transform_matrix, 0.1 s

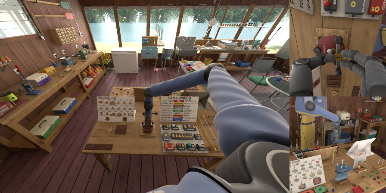R 649 -274 141, 0 0 -100, -92 40 0, 13, tips 0 -18 158, 15 17 160, -15 18 161. Base. Camera 137 -39 938, 72 -28 -63, -37 -93 0
matrix: -0.397 -0.918 -0.001 0.649 -0.918 0.397 -0.001 -0.274 0.001 0.001 -1.000 0.141; gripper: 0.013; thumb: 0.000 -0.018 0.158; index: 0.015 0.017 0.160; middle: -0.015 0.018 0.161
base: 0.000 0.000 0.000

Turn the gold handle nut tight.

matrix: -0.238 -0.971 -0.003 0.650 -0.971 0.238 0.001 -0.271 0.000 0.003 -1.000 0.137; gripper: 0.019; thumb: 0.000 -0.021 0.158; index: 0.015 0.020 0.160; middle: -0.015 0.020 0.161
